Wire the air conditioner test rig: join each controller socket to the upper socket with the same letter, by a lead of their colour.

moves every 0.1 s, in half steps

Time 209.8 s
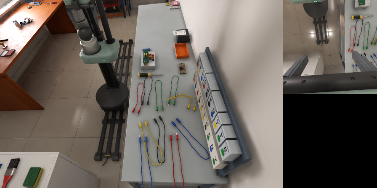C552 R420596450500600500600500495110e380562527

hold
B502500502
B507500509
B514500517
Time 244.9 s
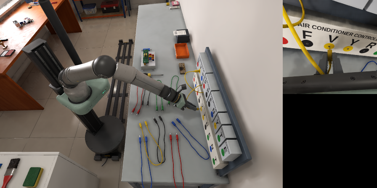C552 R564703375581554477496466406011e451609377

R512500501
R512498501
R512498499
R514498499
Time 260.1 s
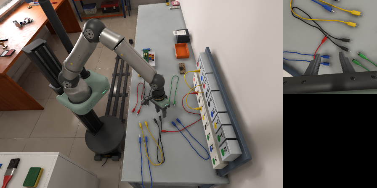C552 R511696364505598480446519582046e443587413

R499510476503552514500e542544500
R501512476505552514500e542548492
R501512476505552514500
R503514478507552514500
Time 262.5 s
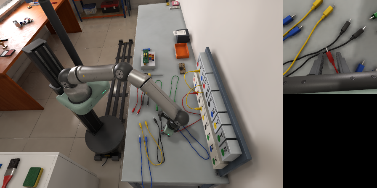C552 R513724352466593517545500589031e467632391

R500512500
hold
hold
R500500500500500500469
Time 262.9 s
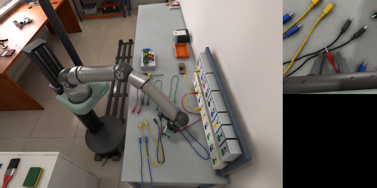C552 R513725352466593517545500589031e467633391

hold
hold
hold
hold
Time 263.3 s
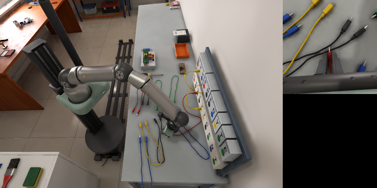C552 R513725352466593517545500589011e467633391

hold
R500500500500504500500
R502492500500518500500
R504486498500532500500
R504488498500546500500
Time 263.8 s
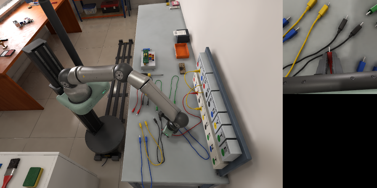C552 R513724352468593520553500585011e466632390

R504496498500554500500
R506498498500560500500
R510496497500566500500
R508498496500570500500
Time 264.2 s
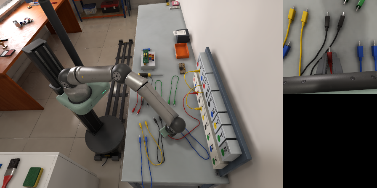C552 R514723352479593531583500555011e464630387

R508500494500570498500e494478502
R510500495500568498500
R510502497500566500500
R506504494500562500500
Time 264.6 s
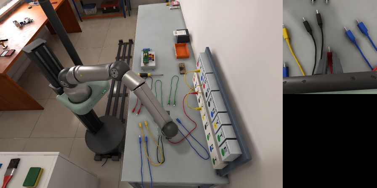C552 R516723350500593538600500499011e463625387

R506506494500558500500
R506510494500550500500
R506510494498540500510
R504506498498522500500
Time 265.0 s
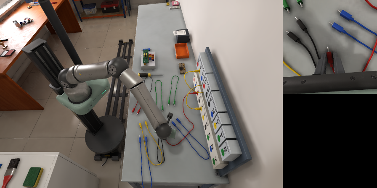C552 R518725349513593535593500464015e462621388

R500502500502506498500
R500500502518500493500
R500496502535500484500e487522441
R500496500545500479500
